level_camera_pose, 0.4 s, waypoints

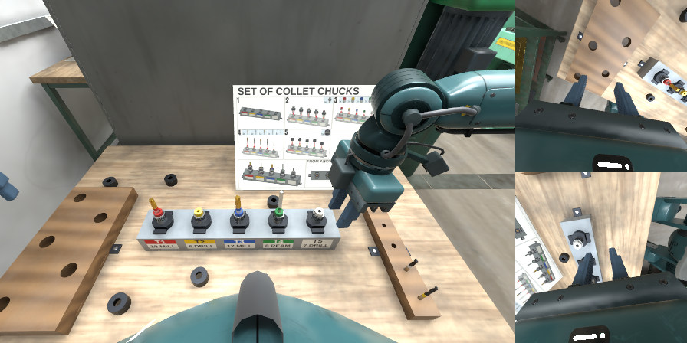R 147 323 229, -10 99 -3, 10 -2 -99, 30. L -442 274 226, 0 100 0, 95 0 30, 50. Base. Head 0 44. Camera 506, 0 69 72, 100 0 0
R537581307490599497510498401030 L390569307500600500595500530050 B500500500 E500500

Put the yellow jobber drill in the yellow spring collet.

R570590288478597494522499403030 L390569306500600500595500530050
